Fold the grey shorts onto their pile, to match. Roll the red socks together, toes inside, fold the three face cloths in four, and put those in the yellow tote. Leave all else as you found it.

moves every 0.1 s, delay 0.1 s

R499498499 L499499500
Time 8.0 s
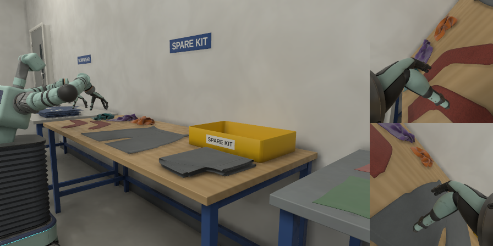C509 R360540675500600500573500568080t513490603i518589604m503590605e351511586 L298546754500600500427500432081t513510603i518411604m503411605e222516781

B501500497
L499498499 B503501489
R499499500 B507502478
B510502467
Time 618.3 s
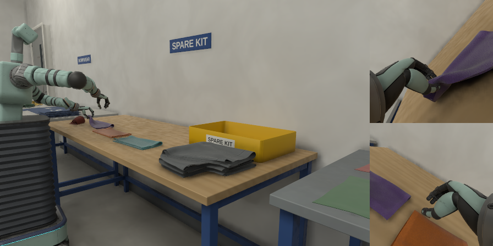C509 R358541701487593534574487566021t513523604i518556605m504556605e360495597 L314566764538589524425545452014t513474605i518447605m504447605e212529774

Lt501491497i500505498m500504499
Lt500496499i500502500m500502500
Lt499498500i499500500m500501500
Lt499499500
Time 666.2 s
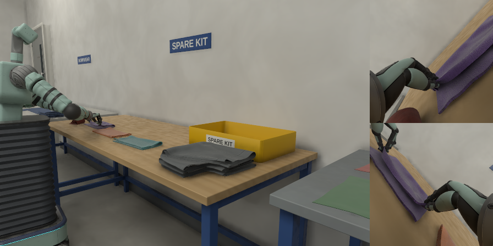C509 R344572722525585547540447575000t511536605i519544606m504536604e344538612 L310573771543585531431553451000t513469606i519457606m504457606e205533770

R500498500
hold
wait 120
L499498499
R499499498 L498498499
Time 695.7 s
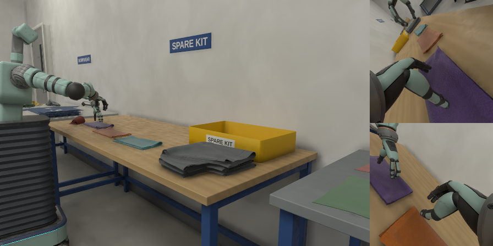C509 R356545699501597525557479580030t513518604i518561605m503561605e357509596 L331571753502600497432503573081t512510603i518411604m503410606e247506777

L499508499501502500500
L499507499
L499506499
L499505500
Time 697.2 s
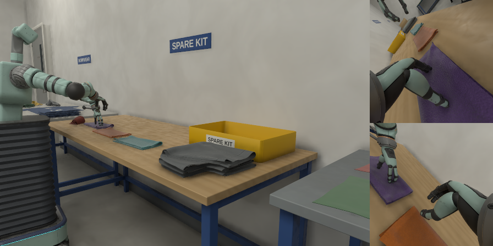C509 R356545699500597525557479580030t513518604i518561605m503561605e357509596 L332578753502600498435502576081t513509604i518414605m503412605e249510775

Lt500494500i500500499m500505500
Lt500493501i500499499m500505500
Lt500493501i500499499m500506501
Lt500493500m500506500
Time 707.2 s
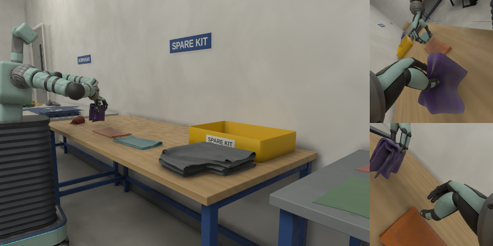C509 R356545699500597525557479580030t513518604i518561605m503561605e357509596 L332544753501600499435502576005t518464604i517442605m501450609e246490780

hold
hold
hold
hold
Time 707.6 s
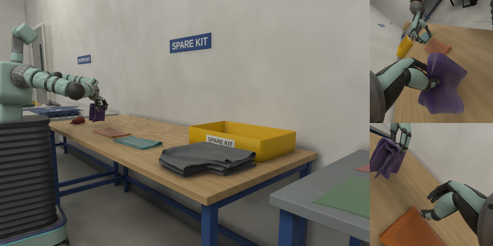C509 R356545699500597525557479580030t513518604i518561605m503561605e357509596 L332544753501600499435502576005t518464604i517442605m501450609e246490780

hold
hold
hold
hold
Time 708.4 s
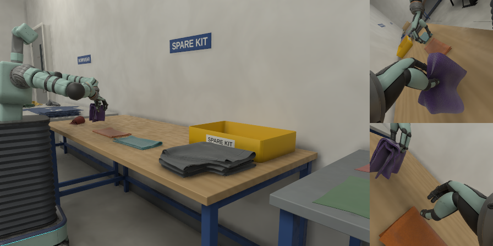C509 R356545699500597525557479580030t513518604i518561605m503561605e357509596 L332544753501600499435502576005t518464604i517442605m501450609e246490780

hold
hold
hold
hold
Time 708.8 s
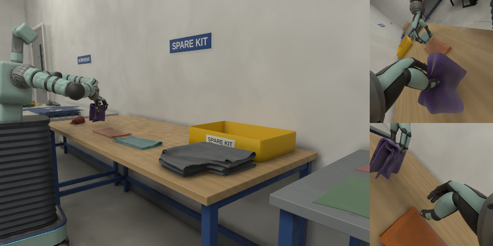C509 R356545699500597525557479580030t513518604i518561605m503561605e357509596 L332544753501600499435502576005t518464604i517442605m501450609e246490780

R499498501500497500500t500498500i500502500m500502500 L497495501
R498497502500494499500t500492500i500507500m500507500 L496491502
R497497503500490499500t500487500i500513500m500513500 L494486503
R497497505500487499500t500483500i500516500m500516500 L492483505
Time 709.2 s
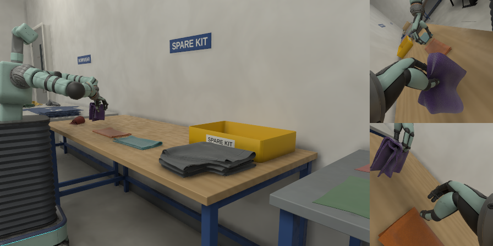C509 R356545700500597525551479583038t513514604i518565605m503565605e357508596 L331542753502600499435502576005t518464604i517442605m501450609e245489781

R497497506500486498500t500486500i500513500m500513500 L491482507
R497497505499486498500 L490483507500500501500
R497497505499487499500 L490483507e494488502
R497496506500486499500 L491483507
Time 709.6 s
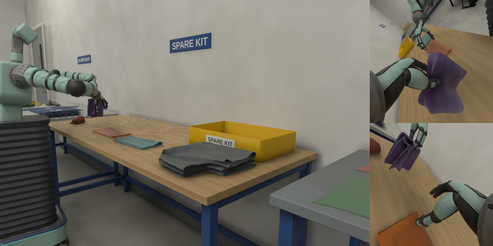C509 R355545703497597524532479592069t513499605i518580605m503580605e358505597 L327535756501600499435502576005t518464604i517442605m501450609e241486782

R497497505500486498500 L490484507501499500500
R497497505499486498500 L490484507
R496497506499486499500 L490484507
R496497506500487499500 L490485508500500501500
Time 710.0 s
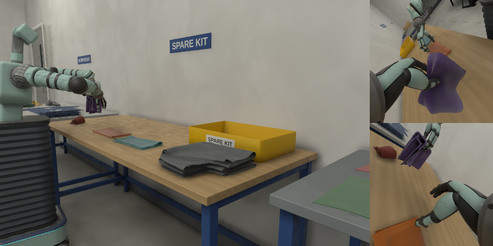C509 R354544705495597522514479597070t513498604i518580605m503580605e359502599 L323529760501600500434501575005t518464604i517442605m501450609e237481783

R496497506500487498500 L489486509
R496498506500486498500 L489485509500499500500
R496497506500486498500 L489485509
R496497505500486498500 L488486509
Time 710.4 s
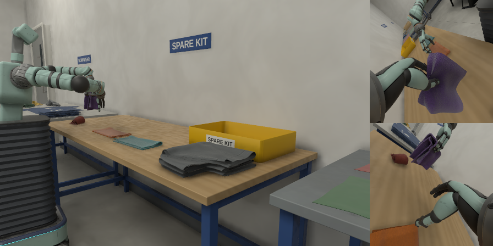C509 R353544708492598520491479597070t513498604i518580605m503580605e360500603 L319523764501600500434500575005t518464604i517442605m501450609e233478784

R496498505500486498500 L488487510500499500500
R496498506499486498500 L488487510
R496498506499486498500 L488487510500499500500
R496498506500486498500 L488487511
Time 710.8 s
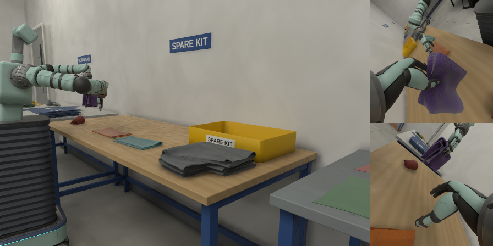C509 R351543711491598517469481593070t513498604i518580605m503580605e360502609 L314517769501600500433500574005t518464604i517442605m501450609e228476784

R496498506500487498500 L487488511500499500500
R496498506500487498500 L487489510
R496498505500489499500 L489491508500499500500
R497498503500492499500 L492493506
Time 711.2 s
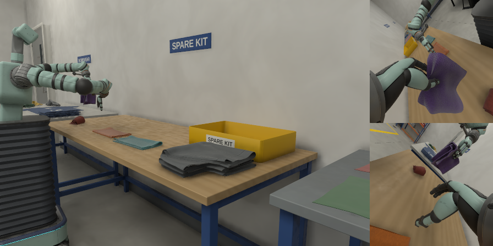C509 R350543714490598516451482585070t513498604i518580605m503580605e360504615 L308513774501600500432501574005t518464604i517442605m501450609e223474784

L496495503500499501500
hold
hold
hold
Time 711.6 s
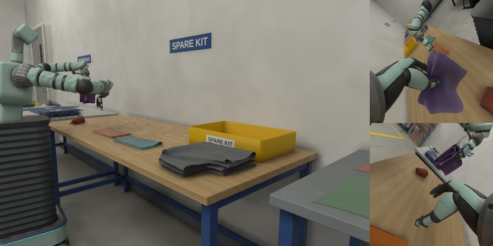C509 R349543715490598515446482582070t513498604i518580605m503580605e360504618 L307512775500600500432500573005t518464604i517442605m501450609e221473784

hold
hold
hold
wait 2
B500503504
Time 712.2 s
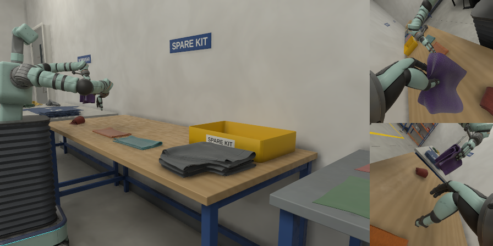C509 R349543715490598515446482582070t513498604i518580605m503580605e360504618 L307512775500600500432500573005t518464604i517442605m501450609e221473784

B500511516
B499522533
B499533549
B498540559
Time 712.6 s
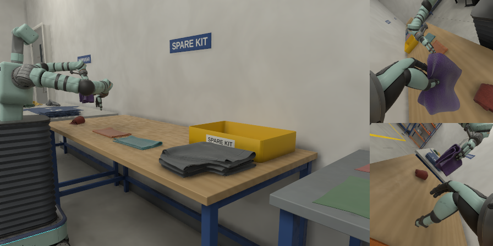C509 R346543719489598515444481581070t513498604i518580605m503580605e359504628 L302511779499600501429499571005t517464604i517442605m501450609e211473787

B498543564
B498542563
Lm504522489 B498537556
B498529543
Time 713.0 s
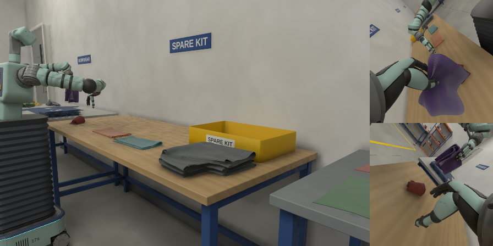C509 R316543757487598512428482568070t513498604i518580605m503580605e350504664 L260512806500600499416500555006t516464604i517442605m501450609e175473793

B499518527
hold
Li499517494
hold
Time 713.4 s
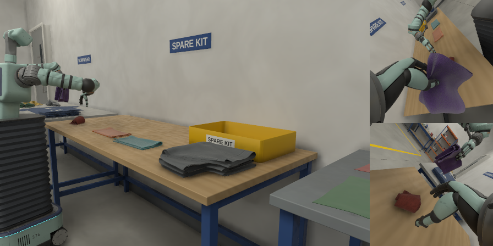C509 R300543769486598511423483561070t513498604i518580605m503580605e343504680 L241512813500600500412501547006t516464604i518442605m502450609e158473794

hold
R496498501
hold
hold
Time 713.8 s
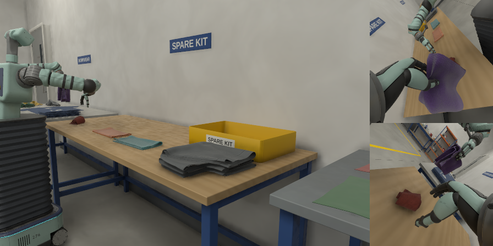C509 R302543769486598511423482561070t513498604i518580605m503580605e343504680 L243512813500600500412500547006t516464604i517442605m502450609e158473794

hold
hold
hold
hold
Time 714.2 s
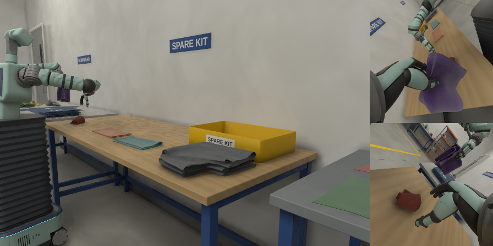C509 R302543769486598511423482561070t513498604i518580605m503580605e343504680 L242512813500600500412500547006t516464604i517442605m502450609e158473794

hold
hold
hold
hold
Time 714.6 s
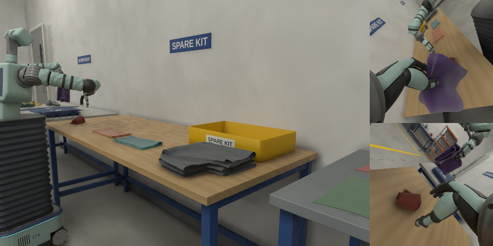C509 R302543769486598511423482561070t513498604i518580605m503580605e343504680 L242512813500600500412500547006t516464604i517442605m502450609e158473794

hold
hold
hold
hold
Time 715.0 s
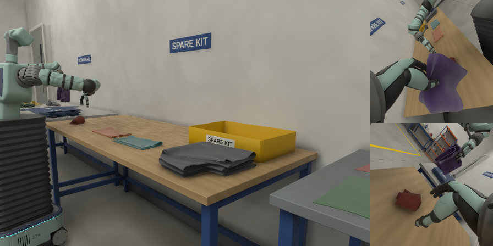C509 R302543769486598511423482561070t513498604i518580605m503580605e343504680 L242512813500600500412500547006t516464604i517442605m502450609e158473794

hold
hold
hold
R496504500501498501500t500499500i500502500m500502500
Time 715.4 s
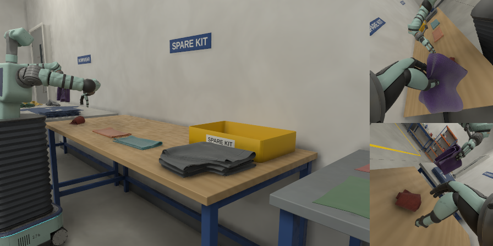C509 R302543769486598511423482561070t513498604i518580605m503580605e343504680 L242512813500600500412500547006t516464604i517442605m502450609e158473794

R491511502502495502500t500495500i500505500m500505500
R487517504502492504500i500505500m500505500
R485521505502490505500
R485521505503489505500
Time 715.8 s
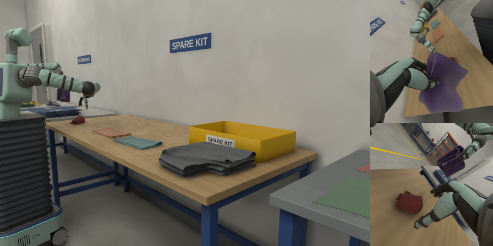C509 R299546770483598512420479557077t513495605i518584605m503583605e340509683 L242512813500600500412500547006t516464604i517442605m502450609e158473794

R486520504504489504500
R487519503504490505500
R489518503503492505500
R490516502502493505500
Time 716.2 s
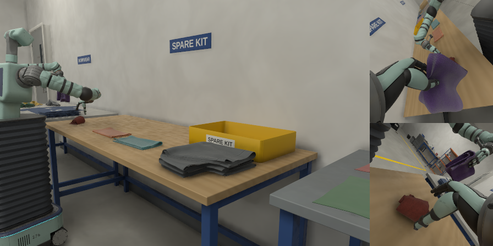C509 R292557773472595513414469540080t513493604i518586605m503585605e334519688 L242512813500600500412500547006t516464604i517442605m502450609e158473794

R491515502502494505500
R492514501502494505500
R494513500502494505500
R496511500502495504500
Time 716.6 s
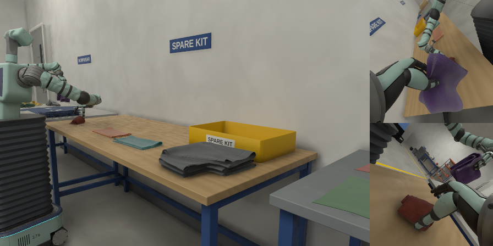C509 R287565774463592512413461530080t513493604i518586605m503585605e327525692 L242512813500600500412500547006t516464604i517442605m502450609e158473794

R497510500502497503500
R498510499
R499508499
R499507499500500500500
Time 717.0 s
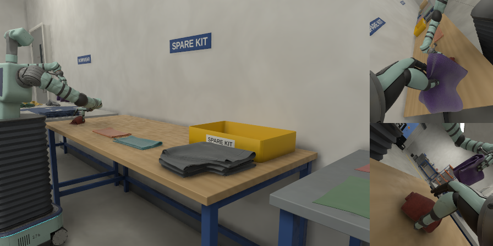C509 R286570775458590512414456524080t513493604i518586605m503585605e323528695 L242512813500600500412500547006t516464604i517442605m502450609e158473794

R499507498
R500505498
R500502499
hold
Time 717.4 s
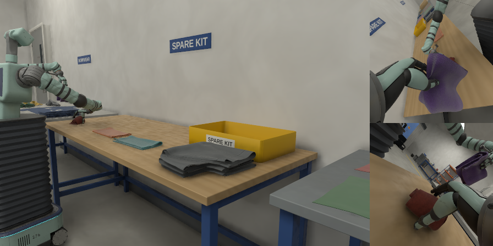C509 R286574774458590512414456524080t513493604i518586605m503585605e321529695 L242512813500600500412500547006t516464604i517442605m502450609e158473794

hold
hold
R500500499499500497500t500505500i500497500m500495500
R499501499499500495500
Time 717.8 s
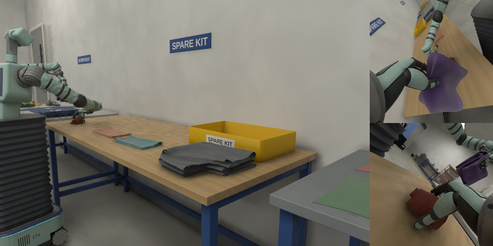C509 R286574775458590512413457524080t513493604i518586605m503585605e321529696 L242512813500600500412500547006t516464604i517442605m502450609e158473794

R499501498499500495500t500505500i500497500m500495500
R499501498499500495500t500504500i500496500m500495500
R499501499499500496500t500505500i500496500m500495500
R500500499499500496500t500505500i500496500m500495500
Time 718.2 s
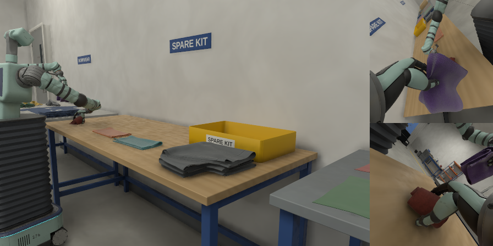C509 R286575775465593510410464525067t513499605i518580606m503579605e322528696 L242512813500600500412500547006t516464604i517442605m502450609e158473794

R500500499t500505500i500497500m500495500
Rt500505500i500497500m500495500
R500499498500500499500t500505500i500496500m500495500
Rt500504500m500495500
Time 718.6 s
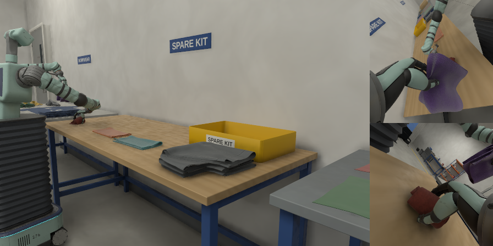C509 R286576775468594509409467526057t513505605i518576606m503573605e322528696 L242512813500600500412500547006t516464604i517442605m502450609e158473794

Rt500504500i500496500m500495500
Rt500504500m500495500
Rt500504500i500496500m500495500
Rt500504500i500496500m500495500
Rt500504500i500496500m500495500
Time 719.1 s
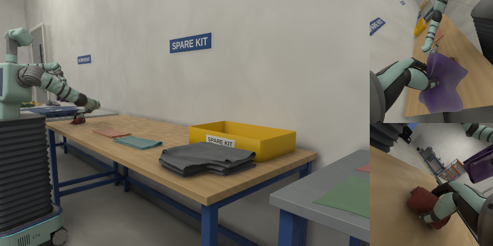C509 R286576775469595509409467526045t513511605i518571606m503567605e322528696 L242512813500600500412500547006t516464604i517442605m502450609e158473794

Rt500504500i500496500m500495500
Rt500504500i500495500m500495500
Rt500504500i500495500m500495500
Rt499504500i500495500m500495500
Rt499504500i500494500m500494500
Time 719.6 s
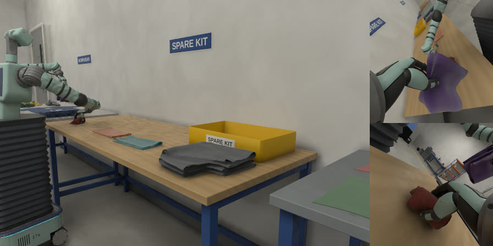C509 R286576775469595509409467526035t513515605i517564606m503561606e322528696 L242512813500600500412500547006t516464604i517442605m502450609e158473794

Rt500505500i500494500m500494500
Rt500505500i500493500m500494500
Rt500505500i500493500m500494500
Rt500506499i500492499m500493499
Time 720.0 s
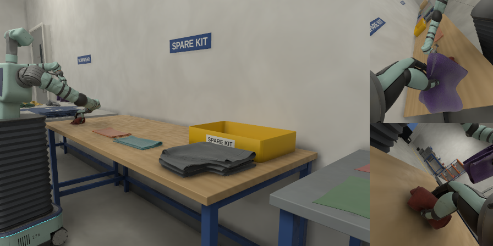C509 R286576775469595509409467526026t513518605i517558606m503556606e322528696 L242512813500600500412500547006t516464604i517442605m502450609e158473794

Rt500507499i500492499m500493499
Ri500492499m500492499
Rt500501500
Rt500504499i500496499m501497498
Rt501510498i500493498m501495498
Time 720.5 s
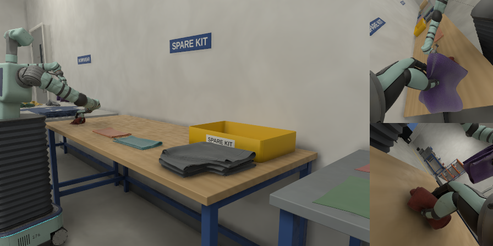C509 R286576775469595509409467526021t513518605i518553606m503551607e322528696 L242512813500600500412500547006t516464604i517442605m502450609e158473794

Rt501516497i500490497m501494497
Rt501517496i499489496m500493497
hold
hold
Ri500491497
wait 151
Lt501470483
hold
hold
hold
hold
hold
hold
hold
hold
hold
hold
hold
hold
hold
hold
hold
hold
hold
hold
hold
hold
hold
R499498499
R499495499
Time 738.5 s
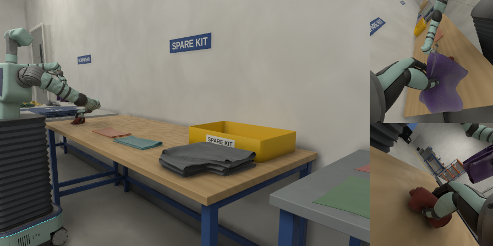C509 R286576775469595509409467526017t512522605i518551606m503551606e322528696 L242512813500600500412500547005t516464604i517442605m502450609e158473794

R500492498
R500490498e504493502
R500487498
R500485498
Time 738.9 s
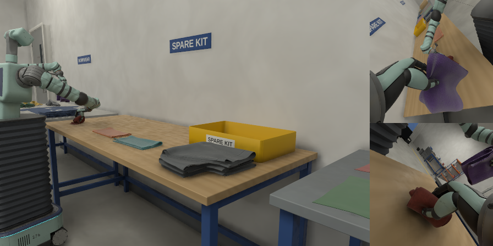C509 R286573775469595509409468526016t512522604i518551606m503551606e323526696 L242512813500600500412500547005t516464604i517442605m502450609e158473794

R500484499
R500483499
R500482498
R501480497499502500500
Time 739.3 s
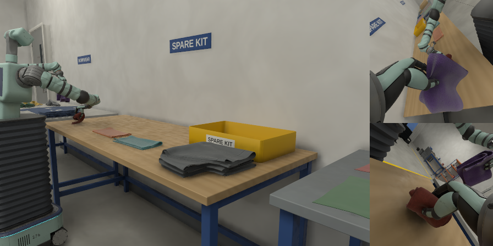C509 R286566775469595509409468526016t512522604i518551606m503551606e326523696 L242512813500600500412500547005t516464604i517442605m502450609e158473794

R502477496499504499500
R503475495499506499500
R504472494499506498500
R506471493500506498500
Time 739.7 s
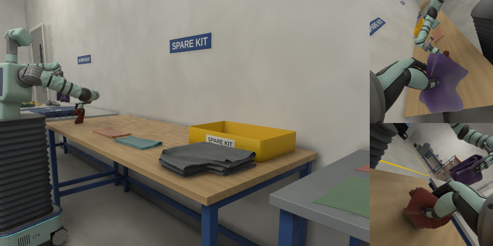C509 R287557773472595510410470532016t512522604i518551605m503551606e330519693 L242512813500600500412500547005t516464604i517442605m502450609e158473794

R507471492500506498500
R508471491499506499500
R509473490499508499500e514481488
R510476490499509499500
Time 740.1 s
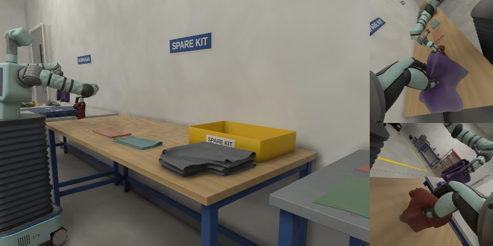C509 R290544770476596512413473541016t511522604i518551605m503551606e337512688 L242512813500600500412500547005t516464604i517442605m502450609e158473794

R513478488499511499500
R517478487499513499500
R520479485499514499500
R523480483499514499500
